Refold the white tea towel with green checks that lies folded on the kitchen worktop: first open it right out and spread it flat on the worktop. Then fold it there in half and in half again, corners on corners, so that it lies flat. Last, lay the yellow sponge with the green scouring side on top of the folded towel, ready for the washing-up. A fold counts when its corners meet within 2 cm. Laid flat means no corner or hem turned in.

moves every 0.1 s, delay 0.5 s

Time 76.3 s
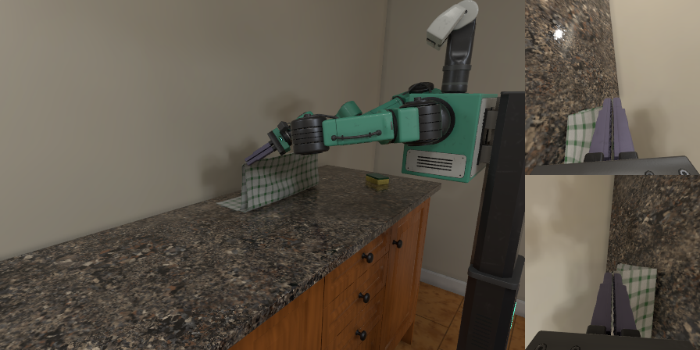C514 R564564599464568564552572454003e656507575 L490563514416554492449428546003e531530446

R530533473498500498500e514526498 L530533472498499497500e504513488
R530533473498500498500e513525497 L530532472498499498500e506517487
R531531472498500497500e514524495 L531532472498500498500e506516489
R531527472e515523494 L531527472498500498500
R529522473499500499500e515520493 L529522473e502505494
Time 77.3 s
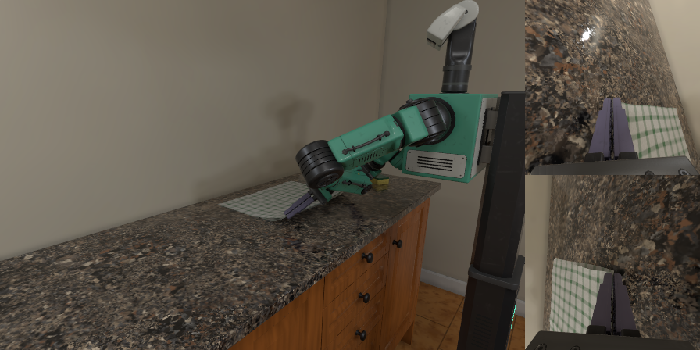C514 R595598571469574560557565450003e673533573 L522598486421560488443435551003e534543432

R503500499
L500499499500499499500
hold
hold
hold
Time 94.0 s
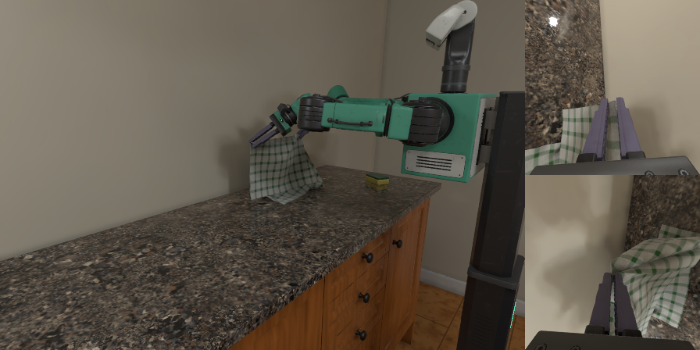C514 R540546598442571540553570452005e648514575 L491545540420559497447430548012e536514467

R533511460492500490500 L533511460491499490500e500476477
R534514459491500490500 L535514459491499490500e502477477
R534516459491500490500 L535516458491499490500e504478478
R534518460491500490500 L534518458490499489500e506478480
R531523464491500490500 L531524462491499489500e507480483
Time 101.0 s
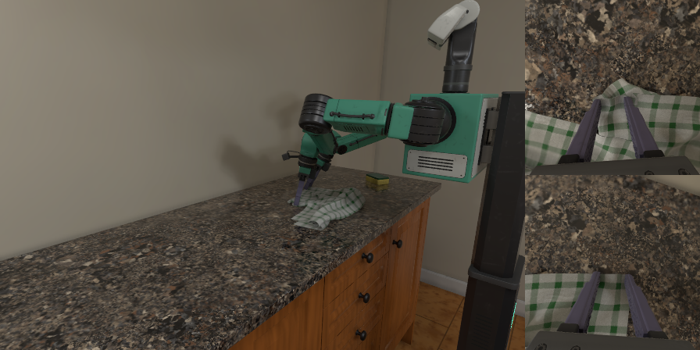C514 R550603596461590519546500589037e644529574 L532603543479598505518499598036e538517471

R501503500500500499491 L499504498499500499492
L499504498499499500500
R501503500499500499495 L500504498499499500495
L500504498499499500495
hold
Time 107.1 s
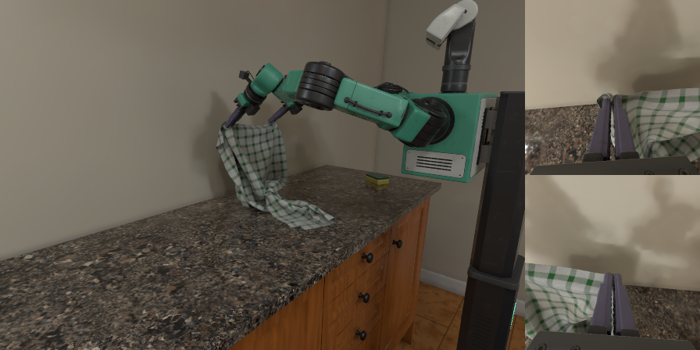C514 R508530575439558554566500575002e617506560 L471530532443564551566500575004e533499433

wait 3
R509499494499500499500 L508499494498500499500
R516499487497500497500 L516499486497500497500
R527499477495501494500 L527498476495500494500
R536499467492501491500 L536498468493500492500
R542499462491500489500 L542499462491500490500
R544499461490500488500e509487502 L544499460490500489500
R544500461490501488500 L544499460489500489500e508497480
R544500461489501488500 L544500461489500489500e508498481
R545500460489500488500 L545500460489500488500e508500482
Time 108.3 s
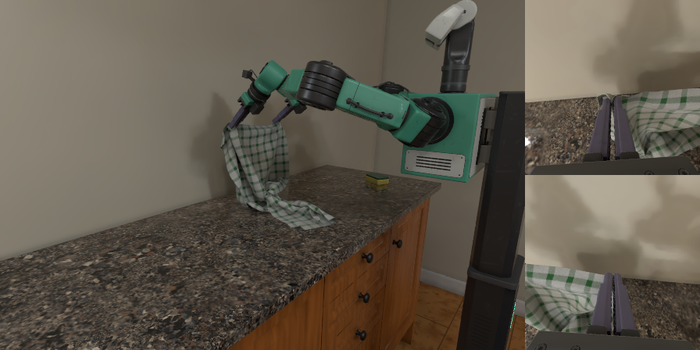C514 R516530568442564551566500575002e621504562 L478530525447570547566500575004e535499425

R544500461490500488500 L543500461490500489500
R535505469492500490500 L535505469491500491500
R523512479494500493500e502496500 L523512479493500493500
R504524496496501496500e503498501 L505523496
R489533511499501499500 L489533511499500499500
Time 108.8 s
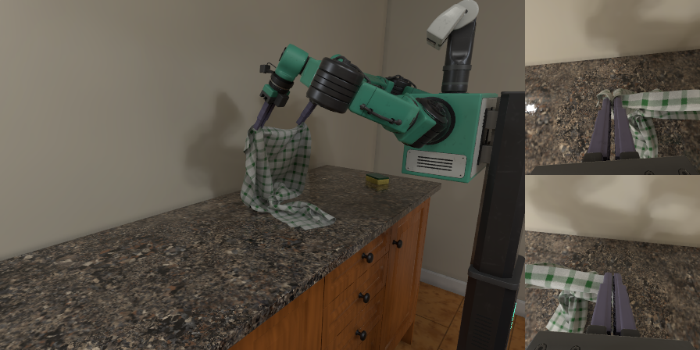C514 R538530547457582538566500575002e626499563 L501530505461586534566500575004e539500413

R479539521501500502500 L479539521501500501500
R474540524502499503500 L474541524502500502500
R473539526503500504500 L473539526503500503500e492502515
R472536526504500505500 L472536527504500505500
R470532528505499506500 L470532529505500506500
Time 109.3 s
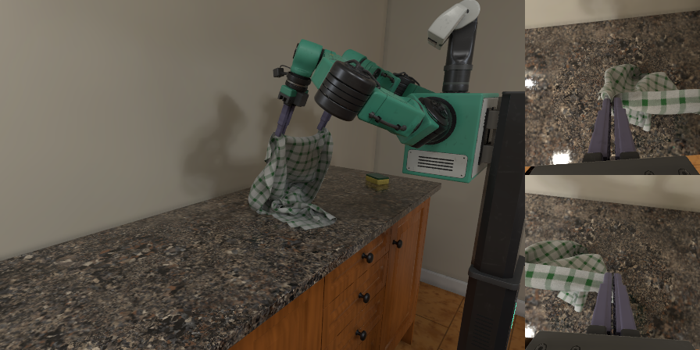C514 R549537537468590529567499574002e626499564 L512537494472593525566500575004e539503410

R467529531505499507500 L468529531506500506500
R465528533505500507500 L465528532506500506500
R465528533505500507500 L465528533506500507500e492507532
R468528532505500506500 L468528533506500506500e493509535
R474529532505500506500 L474528533505501506500e495513534
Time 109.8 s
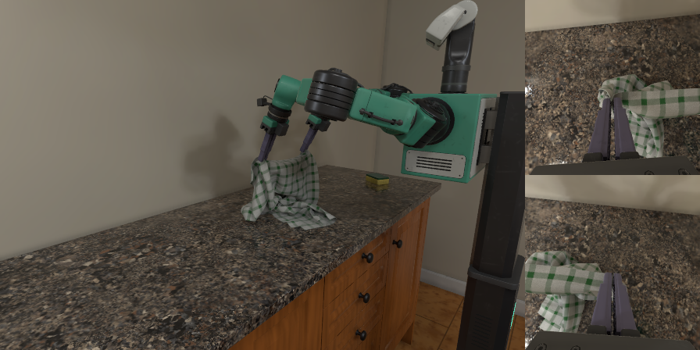C514 R534558550463587533567499575002e622510564 L497558508467590528566500575004e535505420

R486532531 L486531531e497515535
R500536530 L499535530502500502500
R512536530 L512537531
R521534531499500499500 L521537532500500499500
R525528531498500498500 L525533532499500498500
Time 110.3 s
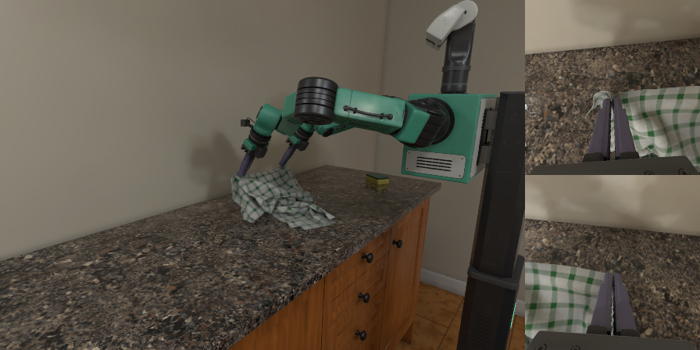C514 R516574567456580540567499574002e615520559 L479574524459584536566500575004e530509437

R525522530497500498500 L525529531498500499500
R520514524 L520521524499500499500
R514507516499500499500 L514512515
R507502506 L507505506
L504502501500500500490
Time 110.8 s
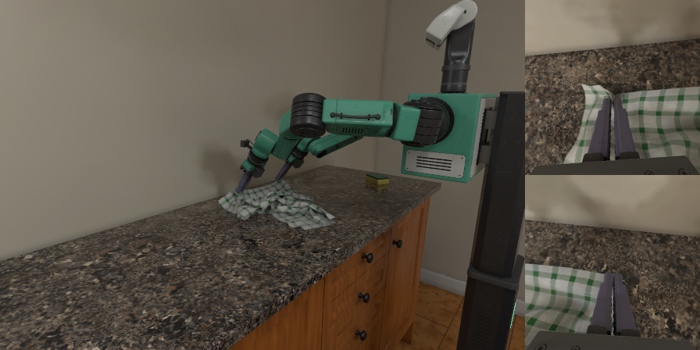C514 R519593583455579541566499575002e620529563 L481594541459584536566500575004e531519455

hold
hold
hold
hold
R501499500
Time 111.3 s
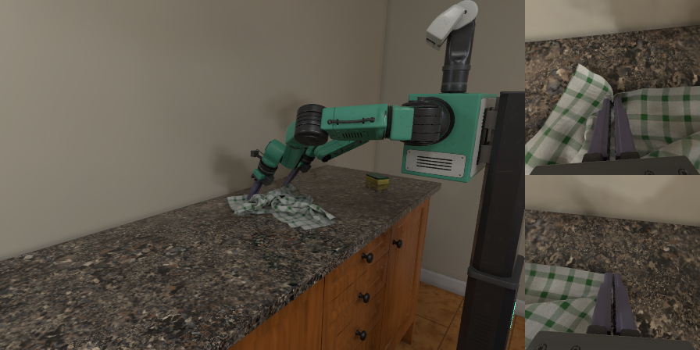C514 R526599593456581539566500575002e624530566 L488602550460585535566500575005e534523463

hold
hold
hold
hold
R500499500
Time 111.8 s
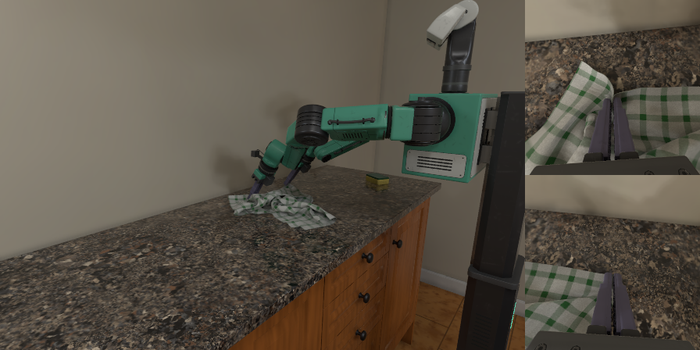C514 R526598593456581539566500575002e624530566 L488602550460585535566500575003e534523463

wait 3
L511500499
L521500499
L526499499e499494500
L526498499500500499517
L517498499
hold
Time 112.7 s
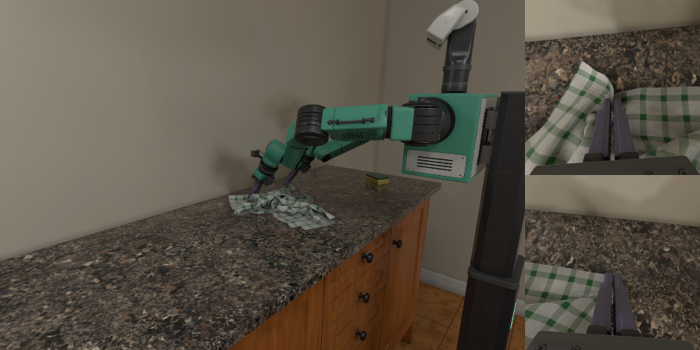C514 R526598593456581539566500575002e624530566 L490602551460585535566500575003e534523463

hold
hold
hold
hold
hold
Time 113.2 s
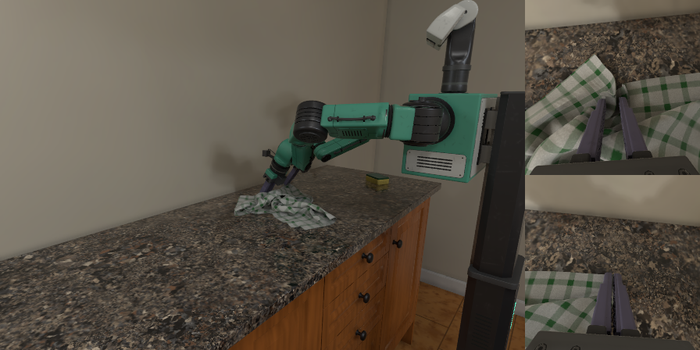C514 R526598593456581539566500575002e624530566 L499602551460585535566500575020e534521462

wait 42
L501499499500500500520
hold
L501498499
hold
hold
hold
hold
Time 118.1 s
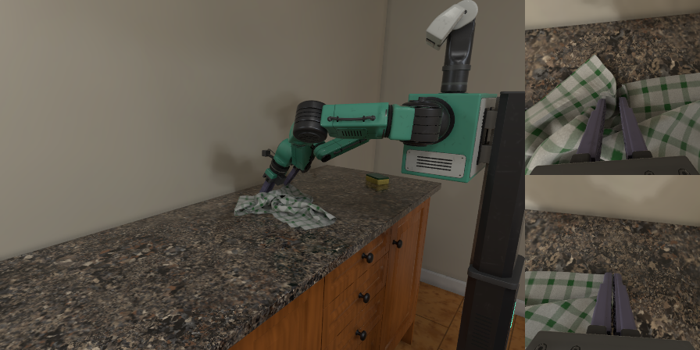C514 R526598593456581539566500575002e624530566 L499602551461585535566500575023e534521462

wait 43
L501496500500500501508
L499483499
L494470498500500500514
L485470495501500501500
L476478492502500502506
L468485490503500503500
L467489490503500504500
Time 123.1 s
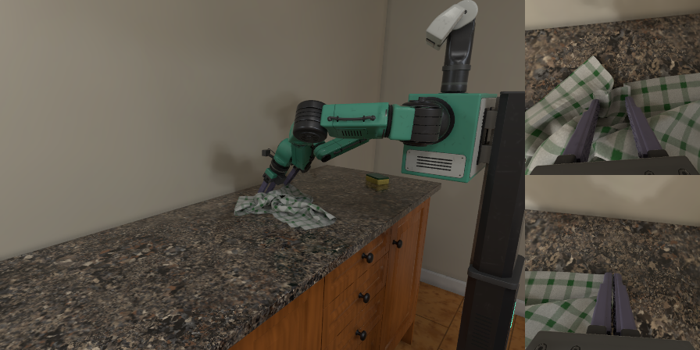C514 R526599593456581539566500575002e624530566 L499600551460585535566500575048e533519461

L479494493502500503500
hold
R502499500 L501498499
hold
hold
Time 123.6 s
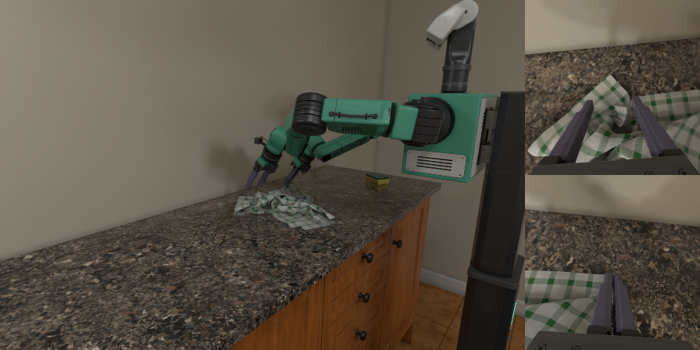C514 R526598593456581539566500575002e624530566 L487588548457582538566500575060e532516456

hold
hold
hold
L502499500
hold
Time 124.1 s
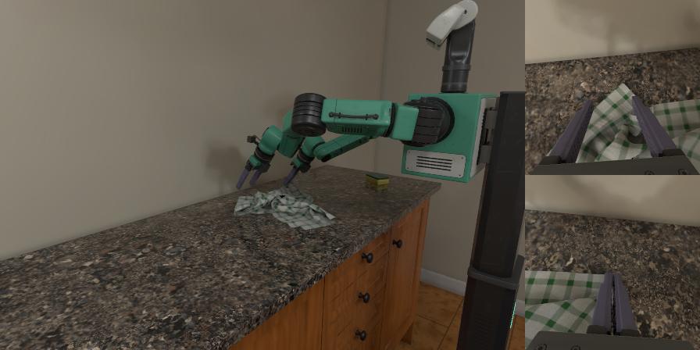C514 R526599593456581539566500575002e624530566 L483587546456581539566500575060e532516455

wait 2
L501503502501505501494
L501507506503510501487
L501514510504518502500
L502519514505524503500
L502522515506526504500e502514509
L503522514506524504500e505511513
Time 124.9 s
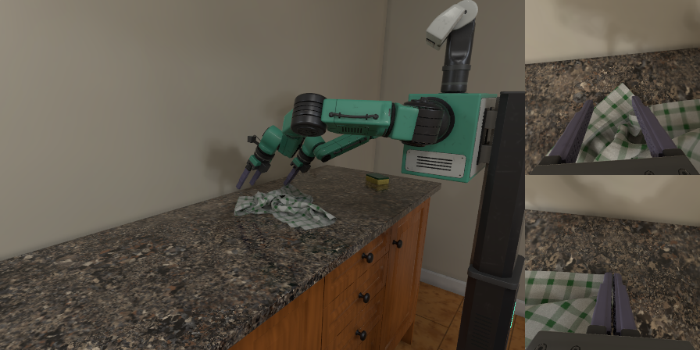C514 R526599593456581539566500575002e624530566 L483588547456581539567500575060e532517455

L502518510505518503500
L502514506504511502500
L503510502
L503506499500501501497e502512501
R501499499 L503504498e501509501
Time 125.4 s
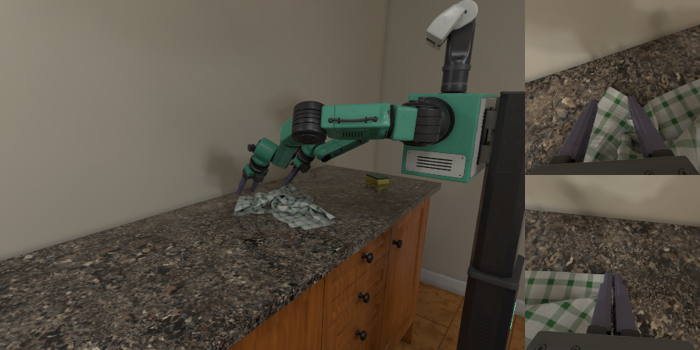C514 R526599593456581539566500575002e624530566 L483597553471575559589499545047e532523457

L502504498499500500490
L503504498
L503504498499500500497
hold
L502504498499500499490
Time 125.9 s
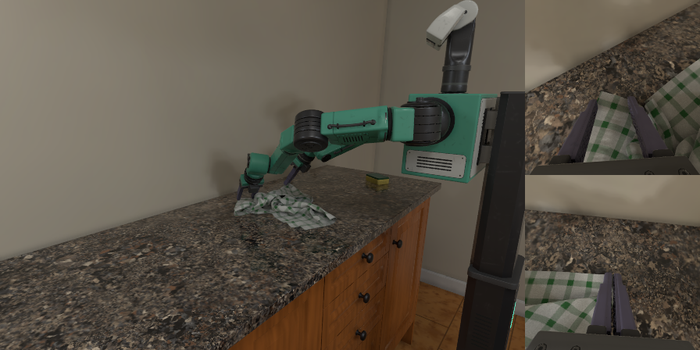C514 R526598593456581539566500575002e624530566 L483603556478571566595500532047e533528459

L503504498498500499490
L504504497498500500491
hold
L504504497499500500492
hold
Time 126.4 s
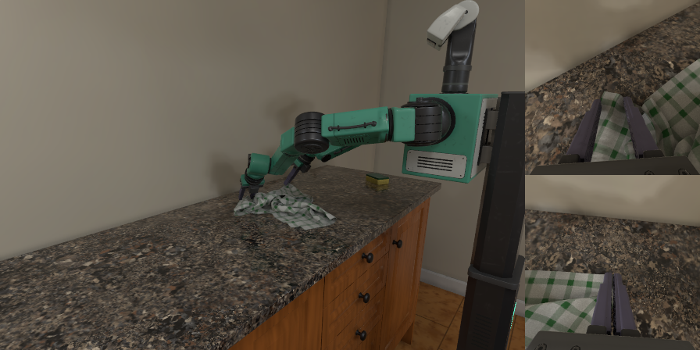C514 R526598593456581539566500575002e624531565 L484603556478571567595500532026e533528459

L504504497498500499495
hold
L504504498
L504504498499500500500
L504503497
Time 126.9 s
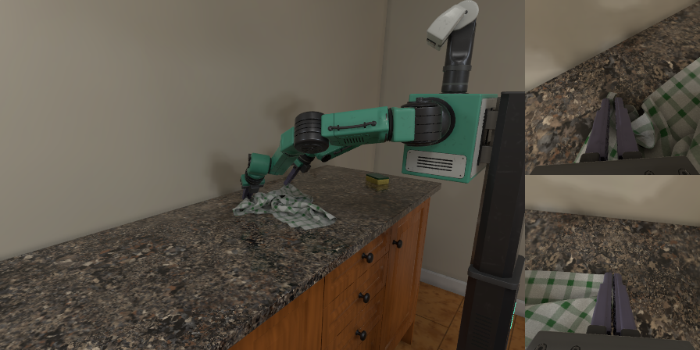C514 R526598593456581539566500575002e624530565 L484603556478571567595500531008e533528459

L504495494
L504485491
L503476490
L504476491
L504484494
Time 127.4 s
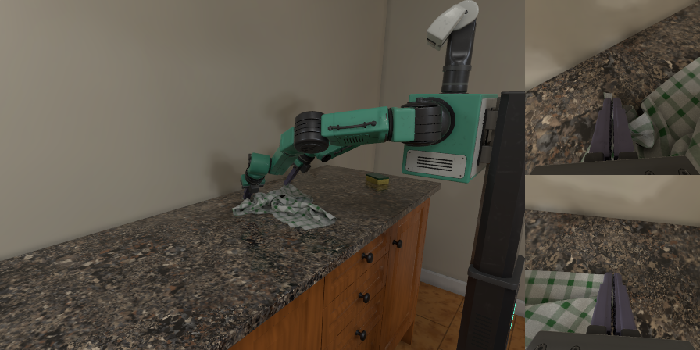C514 R526598593456581539566500575002e624530566 L484603556478571567595500531002e533527458

hold
hold
hold
hold
L502499498
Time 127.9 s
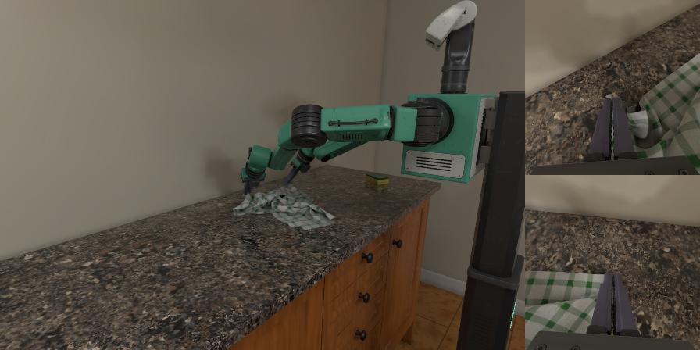C514 R526598593456581539566500575002e624530566 L485594553478572566595500532002e531522451

R503495500501500501500 L501495498500498500500
R504487503502500502500 L500489497501495501500
R505476507503500503500 L499479496501491502500
R508464511504500504500 L497468494502486502500
R510455513505500506500 L496459493504482502500
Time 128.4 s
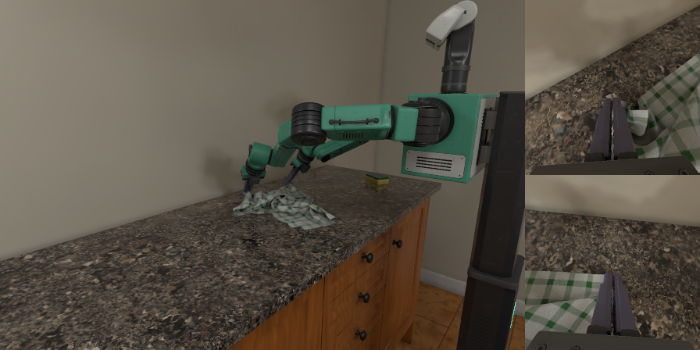C514 R525599593456581539566500575002e624530566 L485594553478572566595500531002e531522451

R510450515506500507500 L495455493505479503500
R510448516506500507500e519481509 L494453492504479503500
R510448517506500507500 L494453492504479503500
R509448515506500507500 L494453492504480503500
R508448513506500507500 L495452493504483504500e502483505
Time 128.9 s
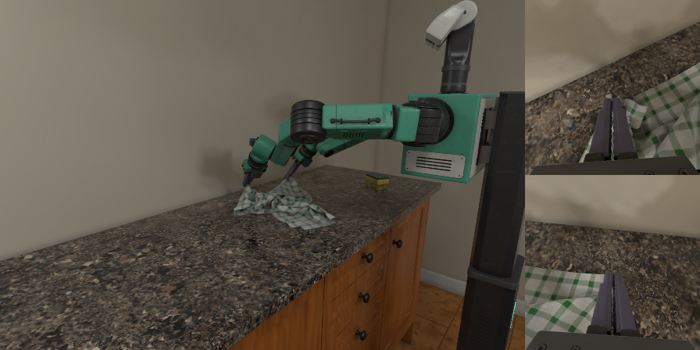C514 R528587597452576543566500575002e632525570 L483584551466570563588501547002e530519445

R507446510507500507500 L496450494505488505500
R504445506507501507500 L497448496505493506500
R502445503506501507500 L498446497505497507500
R501445502506500507500 L497445497505499508500
R502445502507500507500e503483498 L497445498506500508500
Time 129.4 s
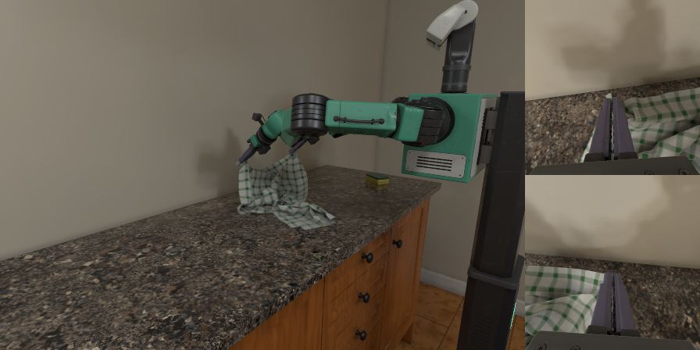C514 R532559605442564551566500575002e642516574 L480559546441563551565500576002e530513443

R502444502507500507500e503484498 L499444499506500508500
R502444502507500507500e502488498 L499444499506500508500
R502444502506500507500e500488497 L499444498506500508500
R502444501506500508500e499486496 L499445498506500508500
R502444501507500508500 L499444498505500508500
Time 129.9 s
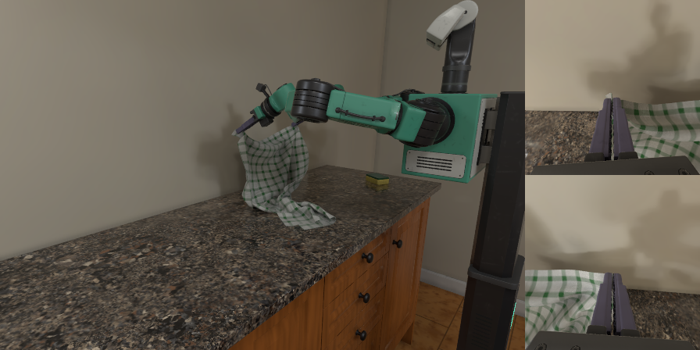C514 R534530608435550557566500575002e647509575 L478531545429550550558500581002e531506441

R502444501507500507500 L499444498505500508500
R502444501506500507500 L499444498506500508500e506485505
R502444500506500507500 L500444499506500508500
R501444500507500507500 L501443499506500508500
R501445499507501507500 L501444499506500508500
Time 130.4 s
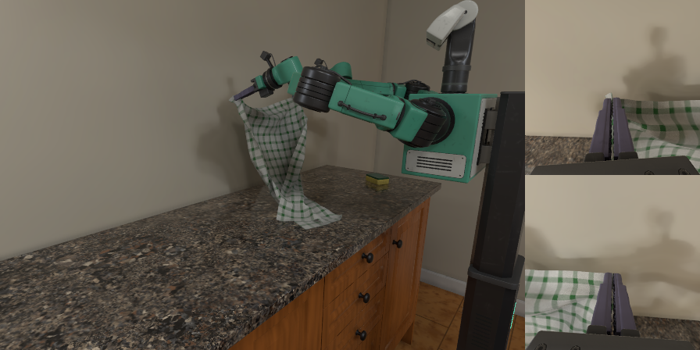C514 R534501610429534562566500575002e648502573 L477501544423534555558500581002e533499440

R501445499506500507500 L501445499506500507500
R501448499506500507500 L501448499505500507500
R502453499505500506500 L501454499504500507500
R502461499504500505500 L502460498504499506500
R502468499503500504500 L502468498503499504500e509489510
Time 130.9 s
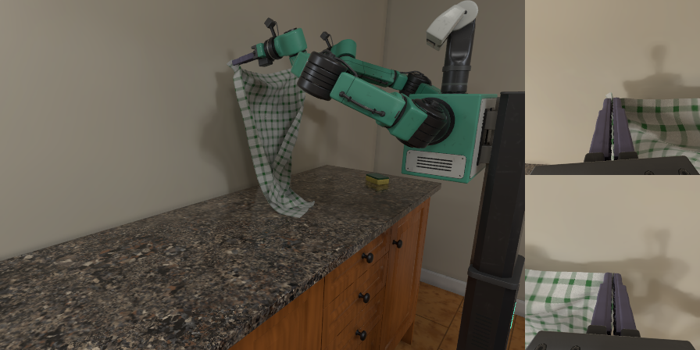C514 R534471610426518565566500575002e644494569 L476471544420517557558500581002e536491443

R502475499503501503500 L502474499502500503500
R502478498 L501478499502500502500
R501482498502500502500 L501482499502500502500
R501487499 L501488498
R501492499 L502493499
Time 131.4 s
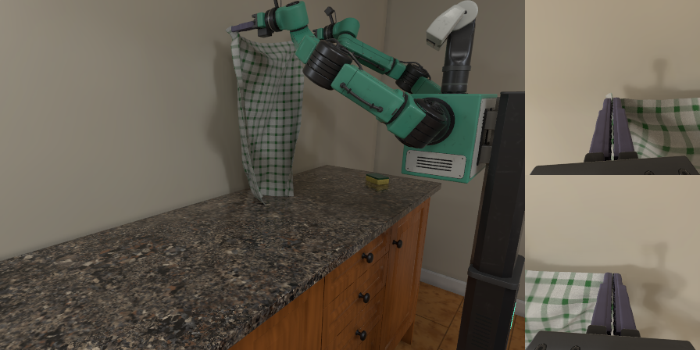C514 R534446610425504566566500575002e639488564 L476446544418503558558500582002e541485449

R502496499
L502498499
hold
hold
hold
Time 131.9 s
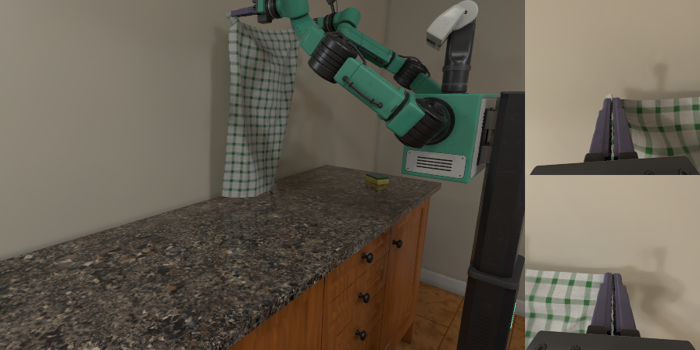C514 R534438610425500566566500575002e636485561 L476438544419500558558500581002e543482452

hold
R502500498
hold
hold
hold
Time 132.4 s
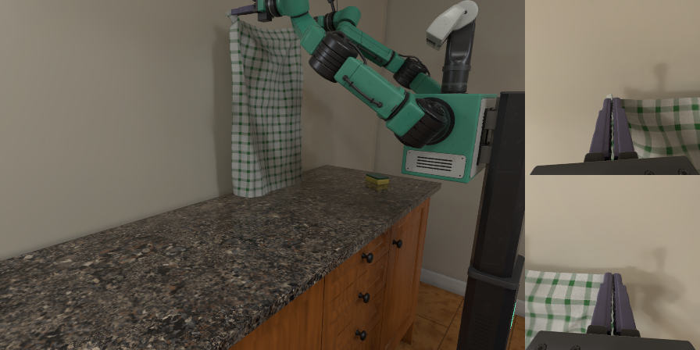C514 R534437610425500566566500575002e636485561 L476438544419500558558500581002e544482453

hold
hold
hold
hold
hold
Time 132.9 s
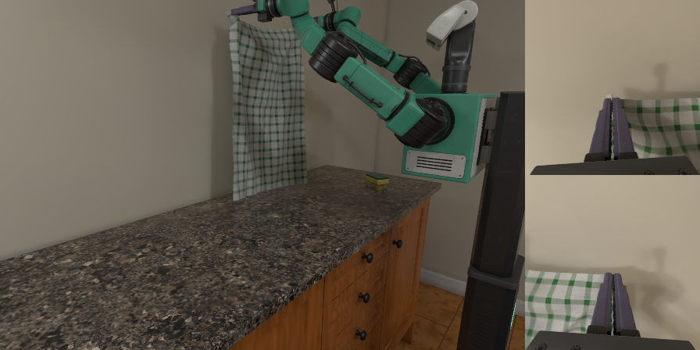C514 R535438610425500566566500575002e636485561 L476438544419500558558500581002e544482453

hold
hold
hold
hold
hold
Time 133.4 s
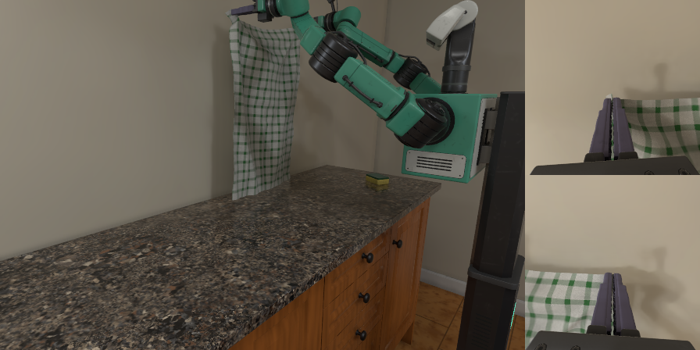C514 R534438610425500566566500575002e636485561 L476438544419500558558500581002e544482453

hold
hold
hold
hold
hold
